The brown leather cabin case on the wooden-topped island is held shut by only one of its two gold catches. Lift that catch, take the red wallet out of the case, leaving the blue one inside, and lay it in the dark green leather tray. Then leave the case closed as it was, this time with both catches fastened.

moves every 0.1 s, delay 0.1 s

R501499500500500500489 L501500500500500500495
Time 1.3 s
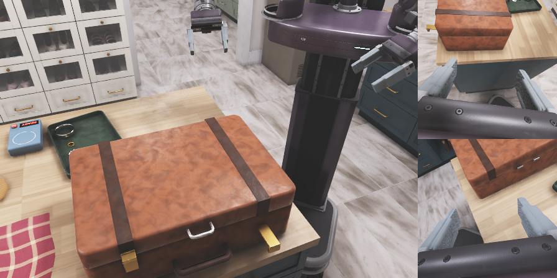C538 R503605495509563423400505492094e510500536 L600597437420559488487502599094e647496454

R499504494503499502500 L498503494499502499500
R495511486507499504480 L493507486497504497488
R490519475511498507500 L488513475496507496500
R486526466514497509480 L483518465494510495489
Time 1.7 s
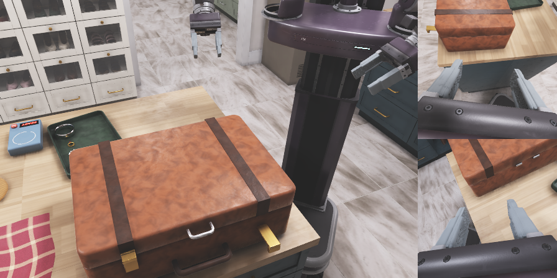C538 R501609491508569428400502491063e509500532 L597600433421561490491506599078e645497452

R484530460514496510500 L480521460494510495500
R484530460513496511480 L479521460495509496489
R484530461510497511500 L478521461495508497500
R484529461507498511484 L478520461495507498490
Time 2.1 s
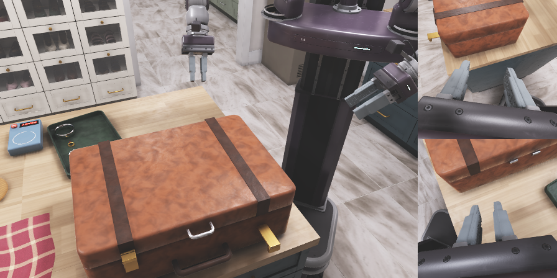C538 R494623474501583444402490484023e506505512 L587609416425566497507513599056e638504440

R483529461504498511500 L478519462496507499500
R483529460502499510495 L478520462497507499489
R487525464500500508500 L478520462496507500500
R493521472500501506500 L477520462496506500489
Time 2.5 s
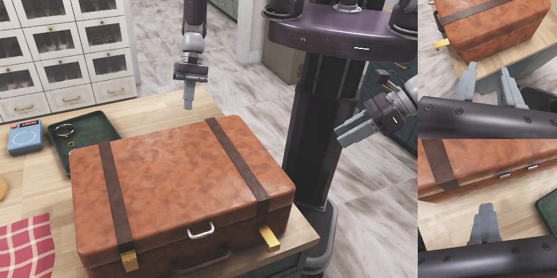C538 R486636456490585449405477480000e504517494 L576618399426567502519518597035e630516428

R497515480 L477520463496506499500
R500510486 L476520463495507499489
R501506493 L476520464494508499500
R501502498 L475521464493508498493
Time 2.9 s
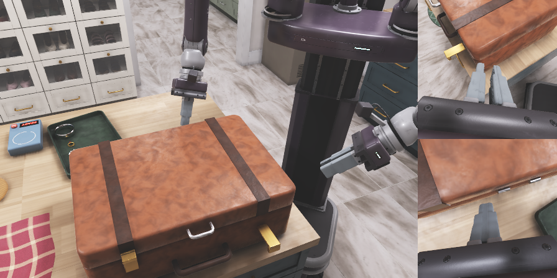C538 R485643448487585449405474481000e505525486 L565628382427568507531523592013e623531418

L474521464492509497500
L474521465490510496495
L476520475491508496500
L480518491495504497500
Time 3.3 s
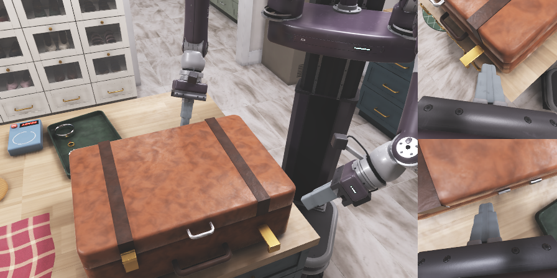C538 R485643447486585449405474481000e505526486 L552637367432573510546531583000e616551412

L485513501497502499500
L490509505
L495505505
hold
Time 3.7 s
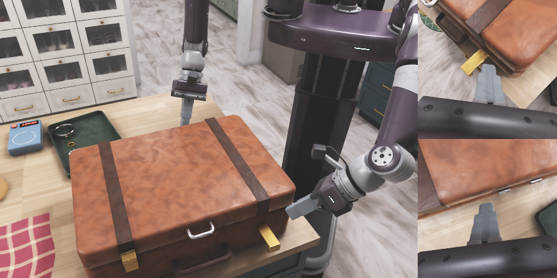C538 R485643448487585449405474481000e505526486 L546643367434575509549533581000e611562413

hold
hold
hold
R502498501
L503498502
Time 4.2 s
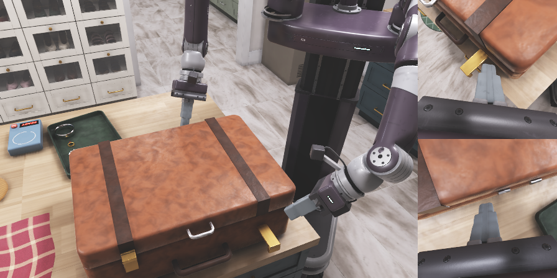C538 R485643448487585449405474481000e505526486 L546644367434574509549534581000e611562413

R502498501
hold
hold
hold
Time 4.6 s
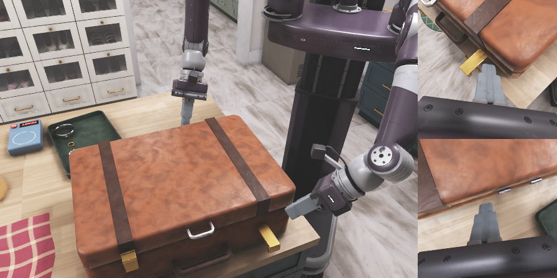C538 R485643448487585449405474481000e505526486 L546643367434574509548534581000e611561413

R503499496 L499498506
R504499491499499500500 L497498510500499500500
R505499491 L497498511
R504499493 L498499510
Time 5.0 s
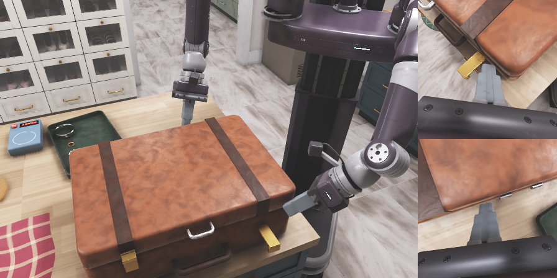C538 R486643445487585448406474480000e506526484 L545643370434574508548533581000e611559414

R504499495 L499499508
R503498494 L499499508
R501498494 L500499511
R499498495498497501500 L502499514502501501500
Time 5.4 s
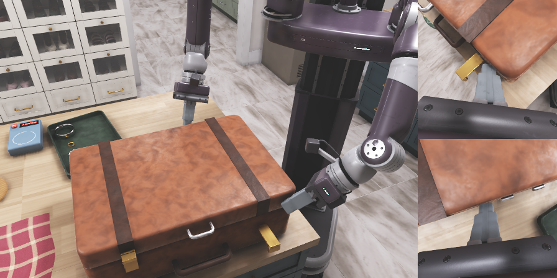C538 R486643444487585450405474481000e507526483 L545643371434575506547535581000e610557415

R497498496498495500500 L505500521503501501500
R495498497498494500500 L508500528503501501500
R493497497498493500500 L509500534503500501500
R492498496498492500500 L509500537503500500500
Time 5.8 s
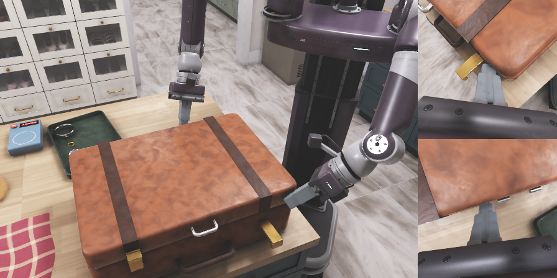C538 R483643445490586449407474475000e505526484 L547643376433574504544535583000e610551416

R491498494498491500500 L508500538503500500500
R491499493498490500500 L506500538502500501500
R492499492498490500500 L504500537502500502500
R493499492498490499500 L503500537503500502500
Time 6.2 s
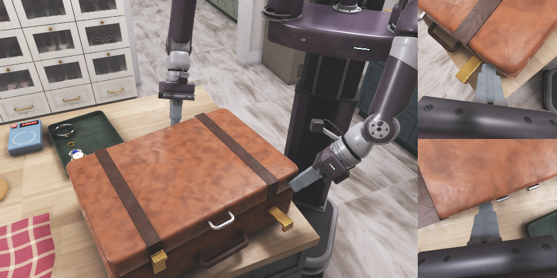C538 R477643445495586449411473463000e500527486 L552643388434575500540535584000e611543421

R493499491497490499500 L502500538503500501500
R494500491498490499500 L501501538503500501500
R495500491498490499500 L499501538502500501500
R496500490498490498500 L497501536502500501500
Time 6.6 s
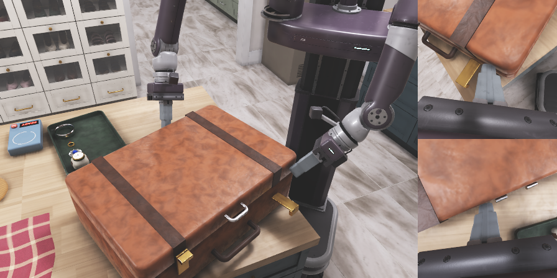C538 R471643443502586448417473452000e496529487 L555643401434575498537534586000e611538427

R496500489498490498500 L495500535502500502500
R497500488499490498500 L494500535502500502500
R499500488499490498500 L493500534502499502500
R500501488499490498500 L492500533501499502500
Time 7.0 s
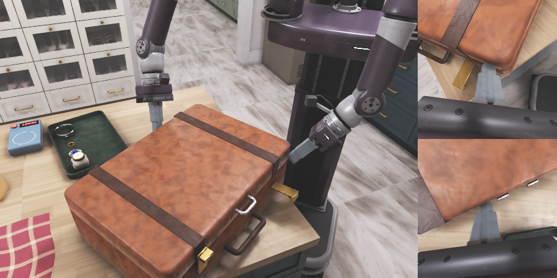C538 R466642441508586449423473442000e493533487 L555643413434575496534534588000e610536434

R500501487498490498500 L490499532501499502500
R501501487498490498500 L489499530501499502500
R503501487499489497500 L488499529501499502500e489500517
R504501487499489497500 L487498527500499503500e487500516
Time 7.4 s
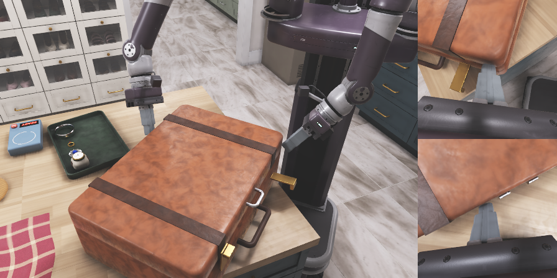C538 R461642436515585450432472432000e492538486 L554643425435576494530533590000e608534443

R505501487499491498500 L486497524500499503500
R506501488500492498500 L486498521500499503500
R508501491500493497500 L487497516500499503500
R510502494499495497500 L488497511
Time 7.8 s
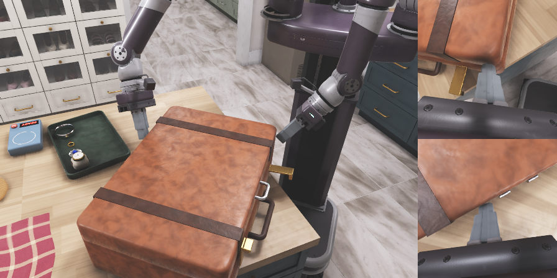C538 R458642432520586452440472425000e491543484 L551644434435576492527533590000e605533450

R511502496
hold
R510502499500498497500
R509501500
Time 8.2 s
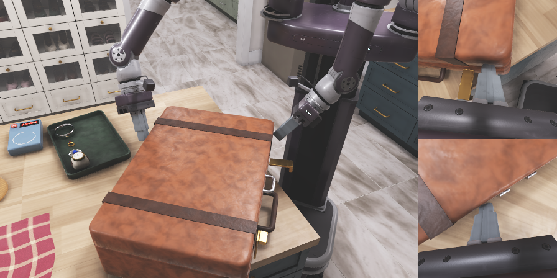C538 R458642431521585452442472424000e491545483 L550643436435575492526533591000e604533452

hold
hold
R500499503 L503496499500500502500
R493497506500500498510 L510494496
R486493513501505498507 L518494489503498504500
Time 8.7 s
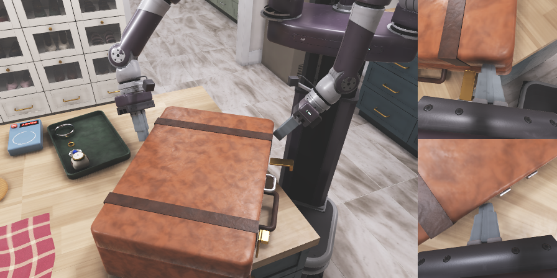C538 R458643431523585453442473423000e490547483 L550643436434575492526533591000e604533452

R485490518502511498504 L517490479505496508500
R491490523504519498500 L509487466509492512500
R498490528506525498522 L499486455513489514500
R501490531507527498500 L496487451516487512500
